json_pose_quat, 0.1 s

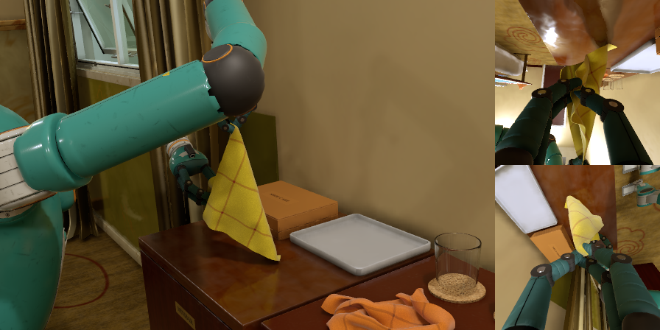R 502 -97 307, 17 26 -95, -96 28 -9, 0, tips 0 0 144, 12 9 145, -12 2 147. L 474 -2 137, 0 -85 -53, 100 0 -1, 0, tips 0 2 146, 12 -2 146, -12 -5 147. Base. Camera -37 -1070 520, 48 84 -26, 85 -51 -7
{"right": {"position": [0.502, -0.097, 0.307], "rotation": [0.146, -0.598, 0.787, 0.053], "gripper": 0.000, "thumb": [0.000, 0.000, 0.144], "index": [0.012, 0.009, 0.145], "middle": [-0.012, 0.002, 0.147]}, "left": {"position": [0.474, -0.002, 0.137], "rotation": [0.343, 0.617, 0.618, -0.346], "gripper": 0.000, "thumb": [0.000, 0.002, 0.146], "index": [0.012, -0.002, 0.146], "middle": [-0.012, -0.005, 0.147]}, "base": [0.000, 0.000, 0.000]}

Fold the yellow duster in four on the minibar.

{"right": {"position": [0.496, -0.100, 0.302], "rotation": [0.147, -0.615, 0.773, 0.050], "thumb": [0.000, 0.011, 0.137], "index": [0.012, 0.002, 0.142], "middle": [-0.012, -0.010, 0.141]}, "left": {"position": [0.471, 0.017, 0.148], "rotation": [0.318, 0.631, 0.631, -0.319], "thumb": [0.000, -0.029, 0.123], "index": [0.012, 0.021, 0.132], "middle": [-0.012, 0.020, 0.132]}}
